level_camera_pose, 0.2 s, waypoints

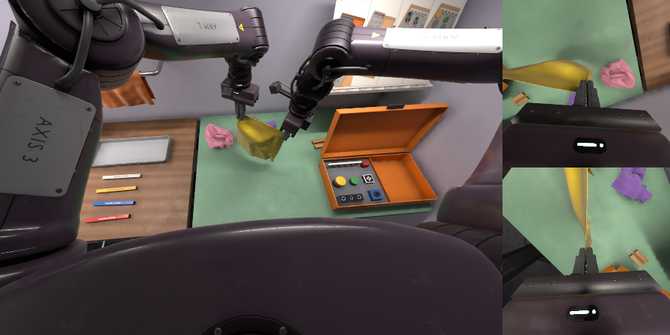R 116 451 360, -13 99 6, 48 1 88, 2. L -39 448 446, -4 100 -8, -92 0 40, 2. Base. Head -6 62. Camera 709, 0 88 47, 100 0 0
R529613340487599506548501588002 L490612362496600492408500540002 B500500500 E500500

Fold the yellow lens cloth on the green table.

R529613340487599506548501588000 L489612362496600493408499540000
